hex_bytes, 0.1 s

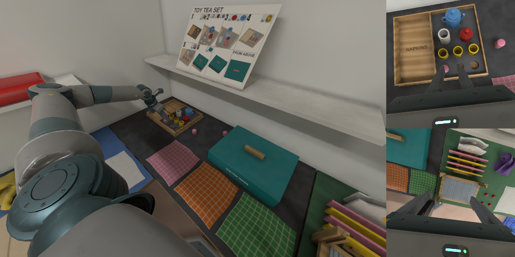R 474 237 -2, 0 100 0, 79 0 -62, 128. L -192 553 720, 29 91 31, 74 0 -67, 38. Base. Head 38 42. Camera 1384, 0 67 74, 100 0 0

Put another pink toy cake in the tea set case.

8048028028008008000008478E48137F17FF824B3F800800800800800
